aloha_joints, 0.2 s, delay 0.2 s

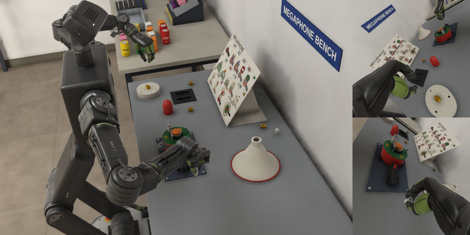R joints 52 80 -73 125 85 -41 -20, 352 -239 84, 0 1 -100, 51 86 0, 6, tips 15 35 124, 24 55 125, 6 57 125, -10 41 57, -21 40 52. L joints 85 120 -92 108 137 -61 -71, 270 470 201, 14 -15 -98, -69 69 -21, 19, tips 15 -30 124, 24 -64 125, 7 -64 125, -10 -40 66, -21 -39 59. Torso joints 454. Base. Camera 166 -1356 1163, 10 80 -59, 98 -18 -8
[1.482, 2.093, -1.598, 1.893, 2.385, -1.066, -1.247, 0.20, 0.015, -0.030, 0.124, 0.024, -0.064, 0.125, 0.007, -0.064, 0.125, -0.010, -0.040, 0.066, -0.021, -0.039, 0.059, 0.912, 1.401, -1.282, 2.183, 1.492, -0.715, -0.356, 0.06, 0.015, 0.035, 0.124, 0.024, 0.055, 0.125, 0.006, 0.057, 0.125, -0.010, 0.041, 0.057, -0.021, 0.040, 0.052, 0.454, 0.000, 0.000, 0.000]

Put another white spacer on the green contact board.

[1.482, 2.093, -1.598, 1.893, 2.385, -1.066, -1.247, 0.20, 0.015, -0.030, 0.124, 0.024, -0.064, 0.125, 0.007, -0.064, 0.125, -0.010, -0.040, 0.066, -0.021, -0.040, 0.059, 1.101, 1.158, -1.278, 2.296, 1.314, -0.937, 0.046, 0.00, 0.017, 0.045, 0.121, 0.023, 0.050, 0.124, 0.006, 0.053, 0.124, -0.011, 0.042, 0.056, -0.021, 0.041, 0.051, 0.453, 0.000, 0.000, 0.000]
